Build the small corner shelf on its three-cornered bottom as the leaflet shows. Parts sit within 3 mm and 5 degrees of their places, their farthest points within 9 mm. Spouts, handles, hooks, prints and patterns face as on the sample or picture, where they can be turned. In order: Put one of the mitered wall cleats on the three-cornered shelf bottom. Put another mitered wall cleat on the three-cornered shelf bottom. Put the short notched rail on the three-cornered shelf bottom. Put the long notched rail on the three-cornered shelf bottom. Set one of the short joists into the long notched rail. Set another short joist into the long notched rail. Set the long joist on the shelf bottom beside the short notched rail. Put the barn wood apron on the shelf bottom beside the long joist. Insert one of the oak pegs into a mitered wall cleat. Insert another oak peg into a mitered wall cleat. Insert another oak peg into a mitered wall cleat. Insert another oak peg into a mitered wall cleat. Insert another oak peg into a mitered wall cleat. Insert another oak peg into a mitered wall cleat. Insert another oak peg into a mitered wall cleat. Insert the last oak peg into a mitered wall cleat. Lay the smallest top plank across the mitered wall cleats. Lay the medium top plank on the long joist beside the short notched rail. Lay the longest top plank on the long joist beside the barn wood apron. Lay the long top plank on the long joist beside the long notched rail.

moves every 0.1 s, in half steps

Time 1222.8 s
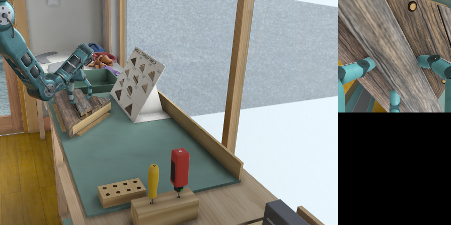C523 R397661648500600500581500441074t500457652i543525652m463522652e380627585

R499518498
R500512500
R500504500
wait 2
R500500500
Rt500507499i486492498m510495498
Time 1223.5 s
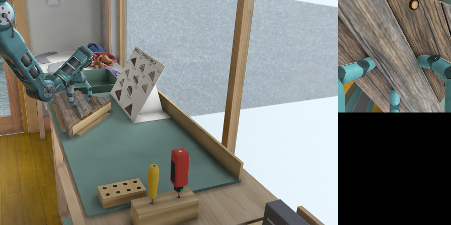C523 R397663648500600500581500441074t500457652i543525652m463522652e379628585

Rt500503500i495497500m503498500
Rt500499500i501500500m499500500
Rt500499500m499501500
R500500500t500498500i501501500m498501500
Rt500498500i501501500m498501500
Rt500493500i504503500m493504500
Rt500491500i506504500m491505500
Rt500493500i507504500m493504500
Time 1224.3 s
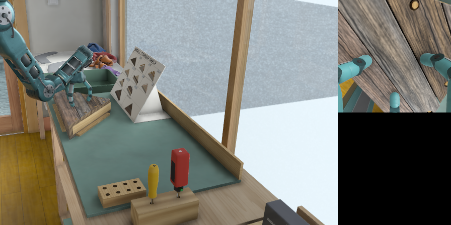C523 R397663648500600500581500441091t500448652i549528653m455526652e379628585

Ri503502500m497502500
R500496500
R500482500i499499500
R497466500500502500500i498499500
R481466495500512503500i497498500
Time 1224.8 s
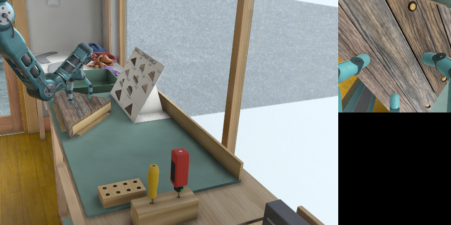C523 R397658648500600500580500440094t500446652i550529652m453527652e380627586

R461476493498522507500i496498500
R454496490497524510500
R463512491498520507500
R481522495498512504500
R493526498
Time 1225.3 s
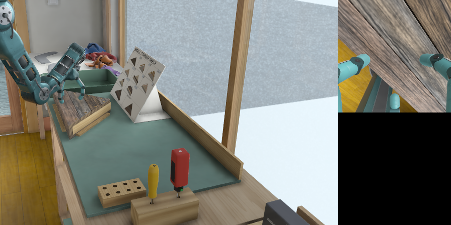C523 R388660646495600498569503428092t500446652i547527652m453527652e375630582

R500524500
R500522500
R499514498
hold
hold
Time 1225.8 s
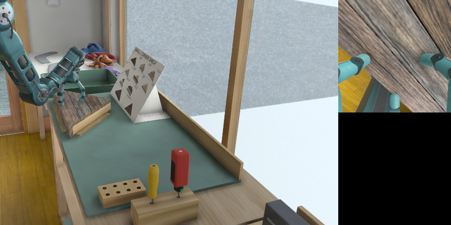C523 R388662646496600499569503428092t500446652i548528652m453527652e375631580

Ri499499501
R500506500
R502502499498500501500
R502500499500500500500
R502498499i499499501
R500496500
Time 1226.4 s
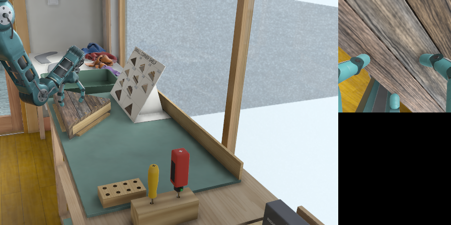C523 R388662646496600499569502428092t500446652i547527653m453527652e374631580

R500484500
R500470500t500497500i502501500m498501500
R500452500t500496500i504502499m496502500
R500442500t500496500
R500448500
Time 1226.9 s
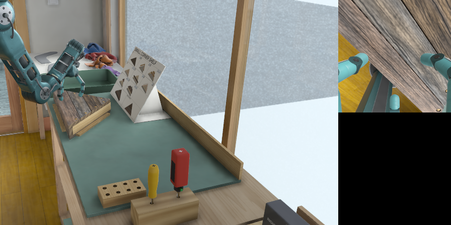C523 R388653646496600500569502428098t500443652i549528652m450529652e376629583

R500462500
R500480500
R500492500
hold
hold
